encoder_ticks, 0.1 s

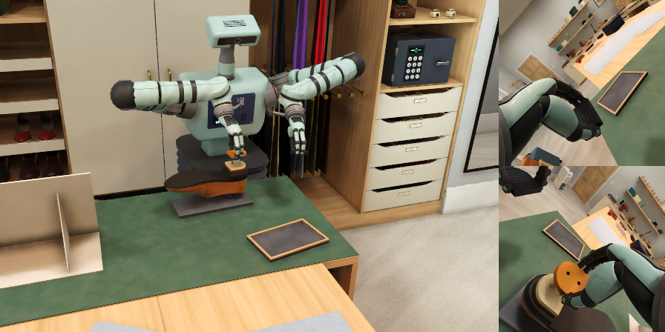R joints 106 67 -72 132 -141 104 -122, 441 -113 180, 5 1 -100, 100 1 5, 47, tips 13 8 105, 18 68 105, 3 69 105. L joints 117 63 -92 127 -153 76 -104, 509 66 183, 32 -12 -94, -93 16 -33, 45, tips 12 -12 105, 17 -68 105, 3 -69 105. Torso joints 225. Base. Camera 1745 -621 785, -83 36 -42, 38 92 2
3257,2807,1232,3551,441,3230,662,47,13,8,105,18,68,105,3,69,105,3376,2762,997,3492,309,2918,863,45,12,-12,105,17,-68,105,3,-69,105,225,0,0,2048

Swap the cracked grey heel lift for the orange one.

3254,2804,1231,3556,461,3240,662,33,14,22,103,18,59,104,3,64,104,3376,2762,997,3492,309,2918,863,30,16,-52,91,17,-41,99,4,-54,102,225,0,0,2048
